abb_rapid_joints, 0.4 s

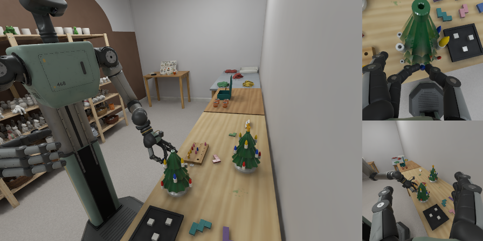R joints 21 63 -7 94 -63 50 132, 534 -281 492, 22 97 -11, 97 -23 -3, 126, tips 0 -75 145, 23 74 147, 0 74 147, -23 74 147. L joints 1 20 -31 114 -7 -76 129, 516 108 164, 53 -6 -85, -9 -100 2, 8, tips 0 13 145, 23 -78 145, 0 -12 146, -23 -89 140. Torso joints 924. Base. Camera 1010 -387 688, -53 73 -42, 83 55 -9
T_ROB_R: MoveAbsJ [21.4,63.4,-7.0,93.8,-63.3,50.0,132.3], vmax, fine, tool0;
T_ROB_R: g_MoveTo 126.1;
T_ROB_R: Set_thumb [0.0,-75.3,145.1];
T_ROB_R: Set_index [23.0,73.6,146.7];
T_ROB_R: Set_middle [0.0,73.6,146.7];
T_ROB_R: Set_ring [-23.0,73.6,146.7];
T_ROB_L: MoveAbsJ [1.4,19.6,-31.2,113.8,-6.8,-75.7,129.2], vmax, fine, tool0;
T_ROB_L: g_MoveTo 7.6;
T_ROB_L: Set_thumb [0.0,13.3,145.0];
T_ROB_L: Set_index [23.0,-77.9,145.0];
T_ROB_L: Set_middle [0.0,-12.0,146.5];
T_ROB_L: Set_ring [-23.0,-89.0,140.0];
Set_torso [924.1];
Set_base [0.0,0.0,0.0];

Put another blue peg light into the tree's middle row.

T_ROB_L: MoveAbsJ [1.8,19.8,-31.8,112.4,-6.2,-74.4,129.2], vmax, fine, tool0;
T_ROB_L: g_MoveTo 0.0;
T_ROB_L: Set_thumb [0.0,4.8,141.9];
T_ROB_L: Set_index [23.0,-77.8,145.1];
T_ROB_L: Set_middle [0.0,1.9,140.5];
T_ROB_L: Set_ring [-23.0,-90.0,140.0];
Set_base [0.0,-0.2,0.0];
